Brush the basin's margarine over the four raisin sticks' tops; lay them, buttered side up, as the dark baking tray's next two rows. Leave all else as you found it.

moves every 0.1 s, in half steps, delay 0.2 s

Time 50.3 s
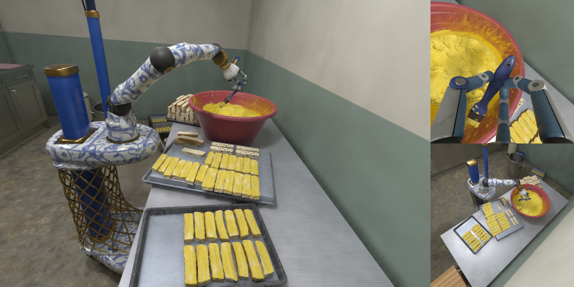C528 R536564548565570531532512406016t500474647i507508641m493509642e443527463

R453524389498530507500
R454546396498534505500
R457566405499538503500
R466580423498542501500
R473586442497544499500e476470532
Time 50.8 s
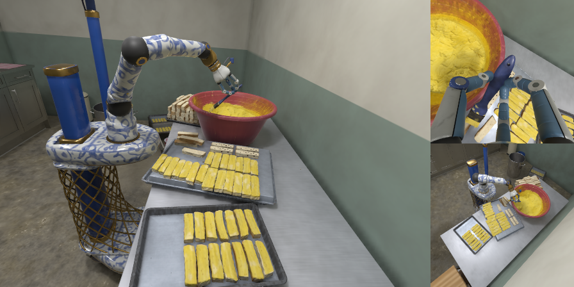C528 R523570518567573513505513401016t500474647i507508641m493509642e423519451

R480586463497544499500
R485580476497542499500
R491570486497538499500
R494558494497532499500
R497542497497522499500
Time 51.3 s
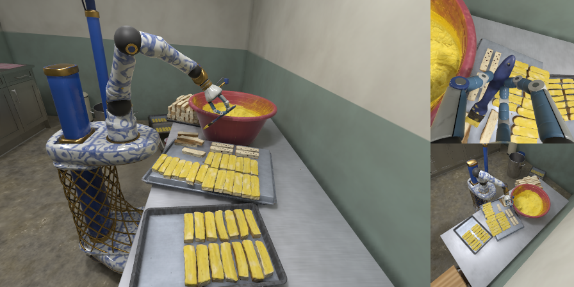C528 R518591505568572488470512405016t500474647i507508641m493509642e421513461

R497526499497514499500
R498512501499508498500
hold
hold
hold
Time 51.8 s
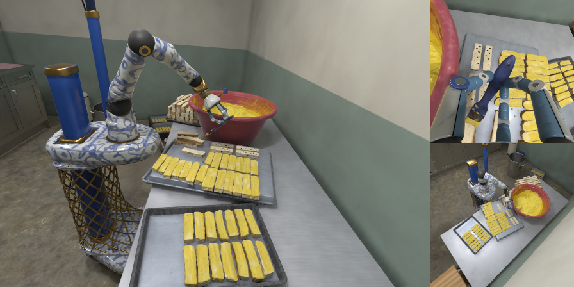C528 R517601504566570474453511413016t500474647i507508641m493509642e430515467

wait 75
R505508492503502503500
R513520483504504505500
R522532473506506506500
R530542470508506505500
R532548484508508504500e544540480
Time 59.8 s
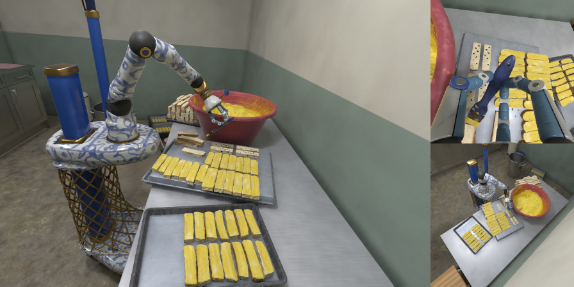C528 R518603502564572474451512413016t500474647i507508641m493509642e431517466

R531548504505508502500
R533546514501506502500
R530540513
R524532506
R517522500
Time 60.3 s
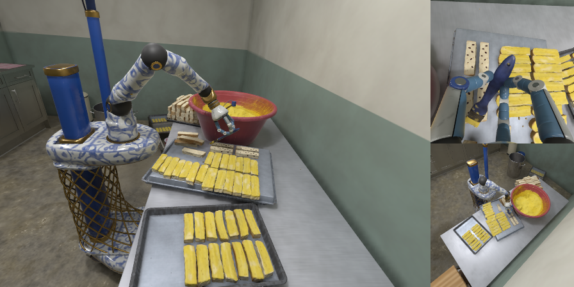C528 R527617500559576473445514418016t500474647i507508641m493509642e446529464

R510512498
R509502501
R519498500499498498500
R534498500499496498500
R551500501499492498500
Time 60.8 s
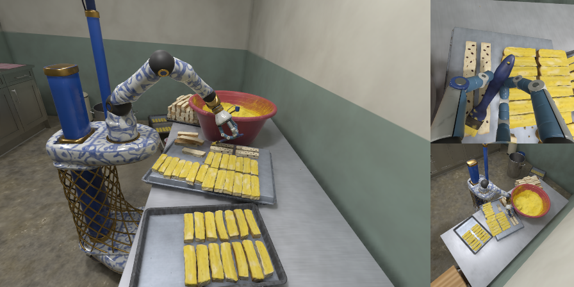C528 R531621501559576473445514418016t500474647i507508642m493509641e448532464

R564498500499490498500e525532497
R571498502499490498500
R571498502499490498500
R558498500499490498500
R536496500
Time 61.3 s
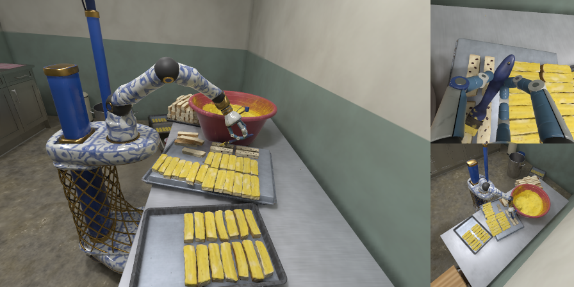C528 R548621501561576477451513414016t500474647i507508642m493508641e455540465

R505490502
R474484505
R439484503499506498500
R413492500500512500500e465458491
R404498501501514502500e466460493
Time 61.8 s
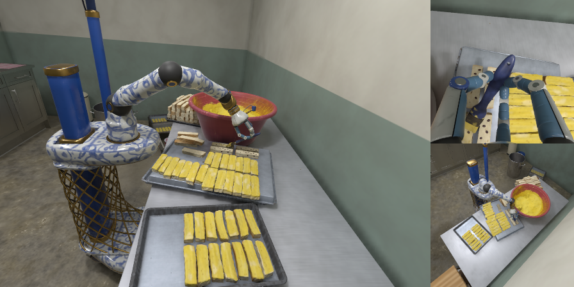C528 R550618501562575479454514412016t500474647i507508642m493509642e453537465

R415502499501514502500e470466498
R445510496501510502500
R477516496
R498514494
R503510497499502503500
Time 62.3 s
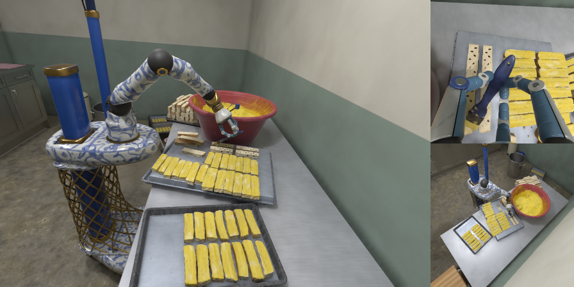C528 R530619501560575474446514417016t500474647i507508642m493509642e447531463

R506504500
R509500501
R519498500499496498500
R533500498499494498500
R551500501499492498500
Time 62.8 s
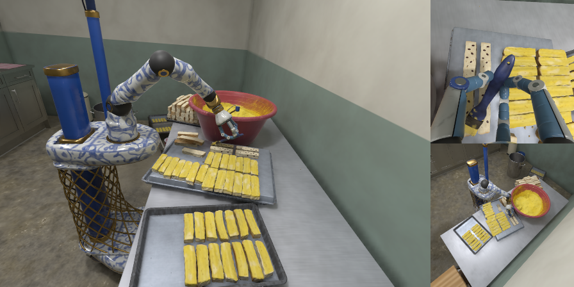C528 R532621501559576473445513418016t500474647i507508642m493509641e449532464

R566498501499490498500
R571498502499490498500
R570498500499490498500e527536503
R558498500499492496500e522530501
R539498501499494496500
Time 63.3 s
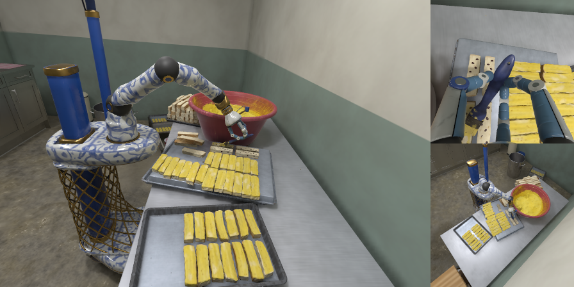C528 R547621501561576477452513414016t500474647i507508642m493509641e455540465

R519498500
R506498500499498498500
hold
hold
hold
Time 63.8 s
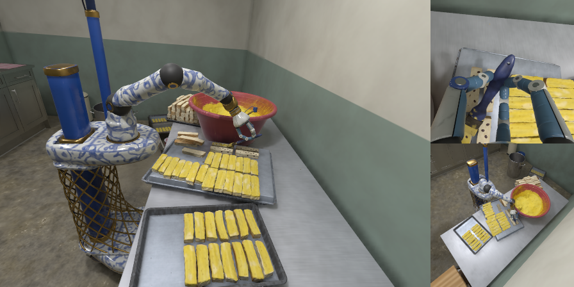C528 R555620501563575479455513412016t500474647i507508642m493508641e457543465

hold
R500482500500498500500
R499458498500494500500
R497428492502484499500
R495406491503474501500e457464464
R494394494503464503500e454472455
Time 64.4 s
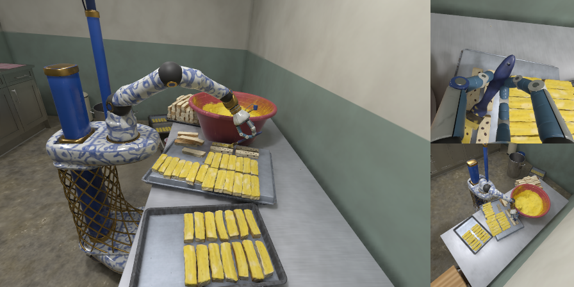C528 R555614501563575482458513410016t500474647i507508642m493509642e453538463

R496394499503458503500e460484453
R495396510501456504500e473496461
R494398524501454504500
R492402548503454503500
R491406569503458501500
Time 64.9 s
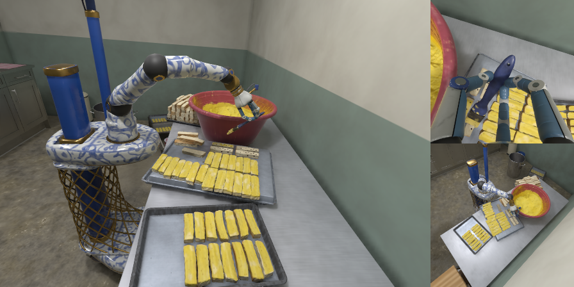C528 R553586502564577506492514401016t500474647i507508642m493509642e445534453

R494420594500462500500
R495440610499466498500
R495464621501472496500
R494484624502476493500
R496502623503480490500
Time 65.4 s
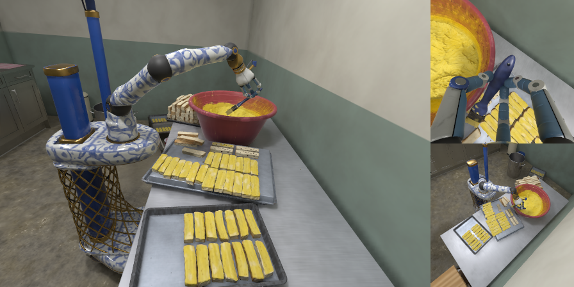C528 R551567522558577527525515404016t500474647i507508642m493509642e449535460

R496518623504484488500
R495534621503486486500
R495546617503486486500
R497556614505486485500
R495564608507488485500
